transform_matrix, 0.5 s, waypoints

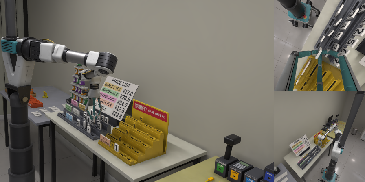R 361 -288 143, 0 0 -100, 97 -26 0, 4, tips 0 -11 199, 5 5 198, -5 5 198. Base. Camera -898 -1525 774, 79 56 -24, 59 -80 6
matrix: 0.258 0.966 0.002 0.361 0.966 -0.258 0.004 -0.288 0.004 0.001 -1.000 0.143; gripper: 0.004; thumb: 0.000 -0.011 0.199; index: 0.005 0.005 0.198; middle: -0.005 0.005 0.198
base: 0.000 0.000 0.000

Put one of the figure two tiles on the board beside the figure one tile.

matrix: 0.257 0.966 -0.010 0.306 0.966 -0.257 0.000 -0.497 -0.003 -0.009 -1.000 0.145; gripper: 0.000; thumb: 0.000 0.000 0.195; index: -0.003 -0.003 0.194; middle: 0.004 -0.004 0.194
